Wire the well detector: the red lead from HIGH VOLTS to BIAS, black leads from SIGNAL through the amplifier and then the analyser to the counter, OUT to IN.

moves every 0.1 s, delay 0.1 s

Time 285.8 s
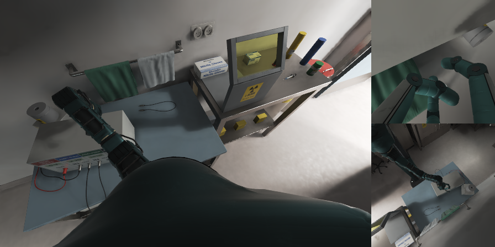C559 R386639354436566540433427512035t500529607i521512652m479512652e452617288

R537499540495494498500
R539499538495495499500
R541498536495495500500
R543497533495496501500
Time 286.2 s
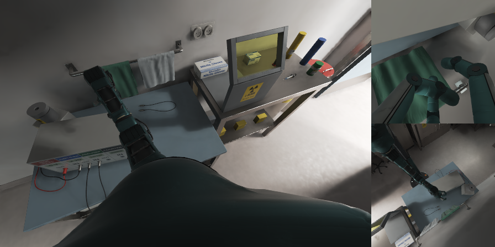C559 R401638368434569531431429512035t500529606i521512652m479512652e461611302

R544496531495496502500
R543494530495497503500
R542492528496498504500
R536492524497499505500
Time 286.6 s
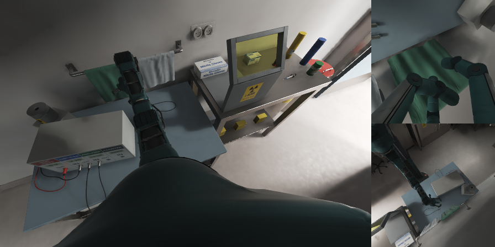C559 R420636381430568522433427514035t500529606i521512652m479512652e472604313

R529492519497500504500
R522492515498501503500
R516492511499502503500
R508496506499501502500
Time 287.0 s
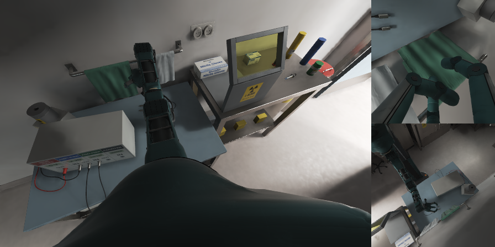C559 R430632388426564521438423517035t500529606i521512652m479512652e479599318

hold
hold
hold
hold
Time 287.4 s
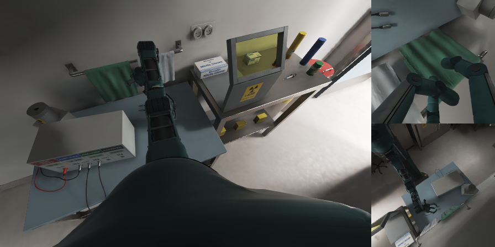C559 R431632389426564521438423518035t500529606i521512652m479512652e479598318

hold
R500502500
R500507500e500508500
R500513500e500515500
R500517500e500519500
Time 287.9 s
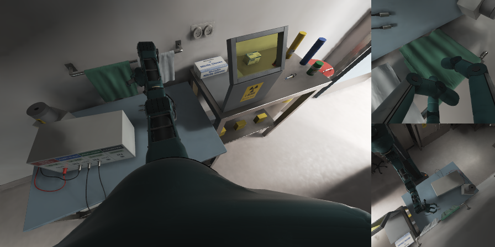C559 R430632389426564521438423518035t500529607i521512652m479512652e479599319

R500520500e500521499
R500525500e500523499
R500527500e500524499
R500526500e500524499
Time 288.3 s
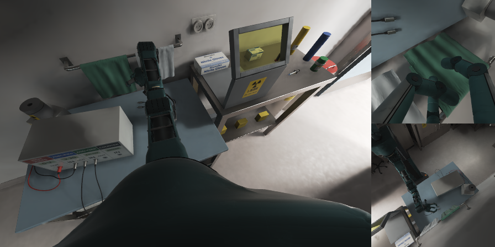C559 R430633389426564521438423518035t500529606i521512652m479512652e479600318

R500523500e500523499
R500520500e500522500
R500521500e500522500
R500522500e500523500
